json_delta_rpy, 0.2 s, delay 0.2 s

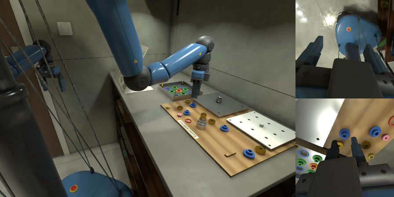R 382 -499 80, 0 0 -100, -99 15 0, 30. L 242 260 46, 0 0 -100, 25 -97 0, 94. Base. Camera -293 -485 377, 84 29 -46, 33 -94 1

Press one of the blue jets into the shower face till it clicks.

{"right": {"position": {"x": 0.0, "y": 0.1, "z": -16.2}}}
